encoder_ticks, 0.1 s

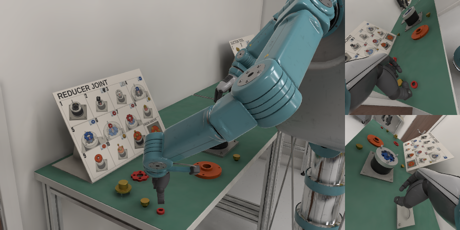R joints 92 14 -145 71 7 19 84, 490 -80 104, 0 0 -100, 26 97 0, 10, tips 16 29 124, 15 65 126, 7 43 74. L joints -45 61 13 89 -62 35 96, 239 491 49, 3 -2 -100, -80 59 -4, 19, tips 17 -23 106, 17 -71 107, 6 -44 74. Torso joints 469. Base. Camera -363 1022 589, 68 -64 -36, -68 -73 3
3097,2206,394,2855,2132,2263,3003,10,16,29,124,15,65,126,7,43,74,1532,2740,2195,3056,1344,2450,3141,19,17,-23,106,17,-71,107,6,-44,74,469,0,0,2048

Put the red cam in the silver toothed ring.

3097,2206,394,2856,2132,2263,3003,11,16,28,124,15,65,125,7,43,74,1584,2720,2171,2988,1356,2499,3079,19,17,-23,106,17,-70,107,6,-44,74,469,0,0,2048
